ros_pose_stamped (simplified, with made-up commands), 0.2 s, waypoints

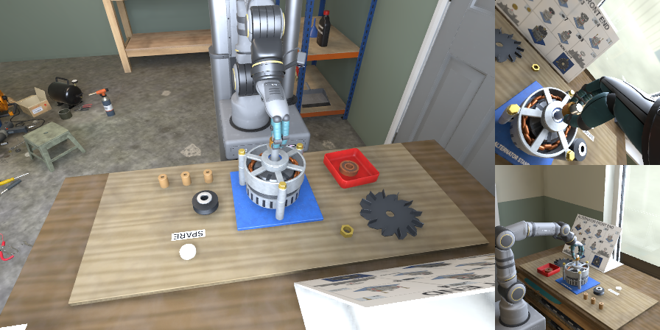R 456 -7 176, 1 -2 -100, 100 -1 1, 20, tips 13 23 105, 20 55 105, 6 55 105. Base. Camera 913 -127 527, -74 10 -67, 14 99 -1
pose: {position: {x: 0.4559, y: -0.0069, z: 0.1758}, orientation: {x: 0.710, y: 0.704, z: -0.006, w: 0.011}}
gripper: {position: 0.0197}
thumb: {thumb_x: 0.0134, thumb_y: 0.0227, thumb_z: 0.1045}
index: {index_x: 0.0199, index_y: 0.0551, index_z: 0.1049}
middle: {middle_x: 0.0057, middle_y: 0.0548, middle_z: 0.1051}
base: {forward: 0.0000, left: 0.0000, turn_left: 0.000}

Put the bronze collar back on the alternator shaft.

pose: {position: {x: 0.4557, y: -0.0066, z: 0.1437}, orientation: {x: 0.710, y: 0.705, z: -0.006, w: 0.010}}
gripper: {position: 0.0046}
thumb: {thumb_x: 0.0149, thumb_y: 0.0368, thumb_z: 0.1005}
index: {index_x: 0.0186, index_y: 0.0481, index_z: 0.1029}
middle: {middle_x: 0.0056, middle_y: 0.0477, middle_z: 0.1023}
base: {forward: 0.0004, left: -0.0002, turn_left: 0.000}
